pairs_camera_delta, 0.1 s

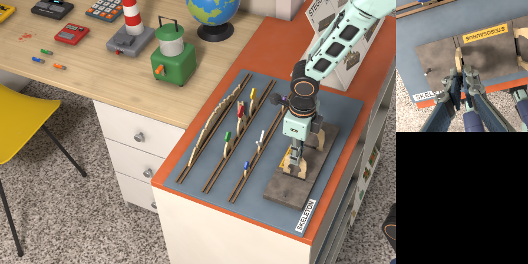R 261 66 1505, 5 67 74, 46 -67 58, 6. Base. Camera 1277, -9 -68 -73

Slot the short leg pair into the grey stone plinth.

position x=+2 y=+5 z=+3 rotation rx=+1.0 ry=-1.6 rz=+1.3 grip=-6 | base forward=+0 left=+0 turn_left=+0.0
